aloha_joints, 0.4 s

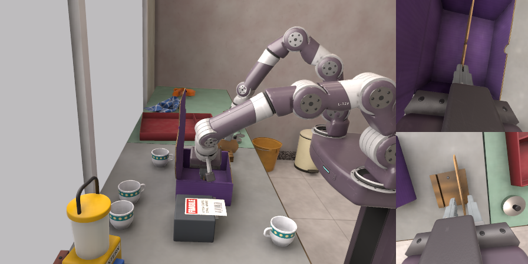R joints 15 18 26 106 16 17 -35, 457 -279 86, 25 2 -97, 8 -100 0, 26. L joints 0 29 59 34 -145 -62 73, 549 75 82, 1 -50 -86, -100 -2 0, 2. Torso joints 615. Base. Camera 548 954 566, 3 -93 -36, -100 -6 6
[-0.003, 0.500, 1.028, 0.599, -2.534, -1.085, 1.279, 0.02, 0.269, 0.319, 0.446, 1.846, 0.282, 0.302, -0.607, 0.28, 0.615, 0.000, 0.000, 0.000]

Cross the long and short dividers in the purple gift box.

[-0.003, 0.543, 1.027, 0.587, -2.525, -1.058, 1.260, 0.00, 0.270, 0.356, 0.494, 1.820, 0.348, 0.243, -0.676, 0.28, 0.615, 0.000, 0.000, 0.000]
